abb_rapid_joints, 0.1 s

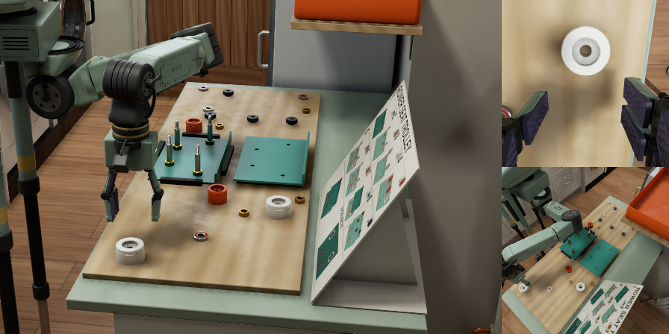R joints 13 111 82 96 68 96 -14, 445 -450 91, 0 1 -100, -99 12 0, 66. Torso joints 619. Base. Camera 617 -1782 796, 2 91 -42, 100 -2 2
MoveAbsJ [12.8,110.8,81.9,95.9,68.0,96.1,-14.2], vmax, fine, tool0;
g_MoveTo 65.9;
Set_torso [619.0];
Set_base [0.0,0.0,0.0];

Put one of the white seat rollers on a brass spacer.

MoveAbsJ [17.8,109.9,84.5,90.9,70.0,95.1,-13.4], vmax, fine, tool0;
Set_base [-0.1,0.0,0.0];
